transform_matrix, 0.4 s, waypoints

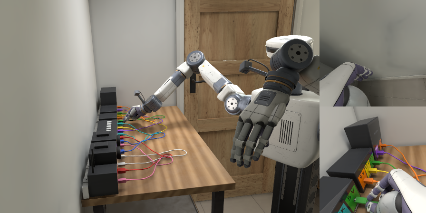R 342 -784 38, 64 -39 -66, -52 -86 0, 0, tips 14 39 124, 18 54 126, 6 43 72, -10 40 64, -21 39 57. L 600 171 278, 0 0 -100, -100 0 0, 96, tips 15 12 123, 21 -106 124, 4 -106 125, -13 -107 122, -28 -104 102. Base. Camera 1104 464 551, -61 -74 -29, -77 64 -2
right matrix: 0.567 -0.517 0.641 0.342 -0.343 -0.856 -0.387 -0.784 0.749 0.000 -0.662 0.038; gripper: 0.000; thumb: 0.014 0.039 0.124; index: 0.018 0.054 0.126; middle: 0.006 0.043 0.072; ring: -0.010 0.040 0.064; little: -0.021 0.039 0.057
left matrix: 0.000 -1.000 0.001 0.600 -1.000 0.000 -0.001 0.171 0.001 -0.001 -1.000 0.278; gripper: 0.096; thumb: 0.015 0.012 0.123; index: 0.021 -0.106 0.124; middle: 0.004 -0.106 0.125; ring: -0.013 -0.107 0.122; little: -0.028 -0.104 0.102
base: 0.000 0.000 0.000

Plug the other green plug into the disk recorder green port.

right matrix: 0.567 -0.511 0.646 0.349 -0.339 -0.859 -0.383 -0.786 0.751 -0.002 -0.660 0.038; thumb: 0.017 0.059 0.116; index: 0.021 0.030 0.115; middle: 0.006 0.043 0.067; ring: -0.010 0.040 0.059; little: -0.020 0.039 0.054
left matrix: 0.000 -1.000 0.000 0.602 -1.000 0.000 -0.001 0.170 0.001 0.000 -1.000 0.277
